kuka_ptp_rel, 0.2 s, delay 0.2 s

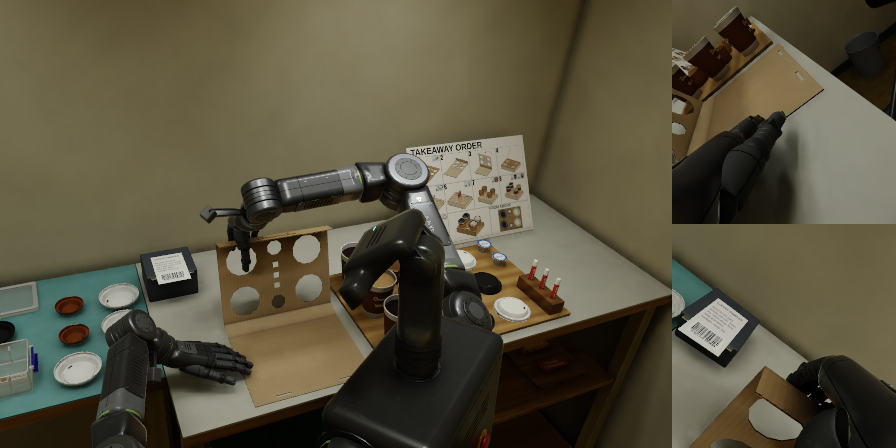R joints 129 40 -111 100 77 -87 92, 551 -229 181, 0 0 -100, 82 -57 0, 70, tips 15 5 124, 21 90 125, 4 89 126, -13 90 122, -27 89 109. L joints 76 14 -70 65 108 -85 -77, 480 -21 -22, -7 -8 -99, 56 82 -11, 30, tips 56 -104 75, 26 -143 96, 4 -153 102, -18 -145 97, -40 -123 85. Torso joints 223. Base. Camera -162 614 933, 42 -75 -51, -85 -53 7

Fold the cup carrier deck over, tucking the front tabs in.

R: PTP_REL {A1 0.47, A2 -1.39, A3 1.83, A4 6.39, A5 1.84, A6 -2.82, A7 7.24}
R: GRIP(70.4)
L: GRIP(14.4)
